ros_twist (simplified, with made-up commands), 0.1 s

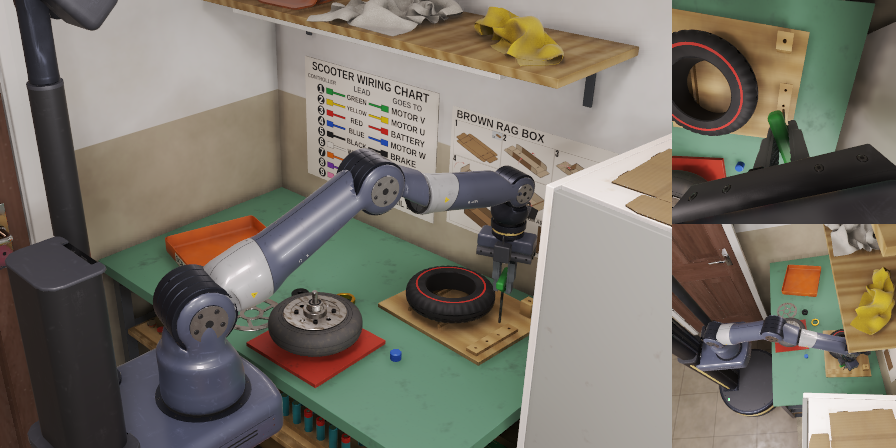R 704 -160 140, 1 0 -100, 37 -93 0, 15. Base. Camera -595 -1011 1060, 62 64 -45, 72 -70 -1

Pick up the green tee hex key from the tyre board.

twist: {linear: {x: -0.029, y: 0.030, z: 0.005}, angular: {x: 0.00, y: 0.01, z: -0.35}}
gripper: {position: 0.000}
cmd_vel: {linear: {x: 0.000, y: 0.000}, angular: {z: 0.00}}
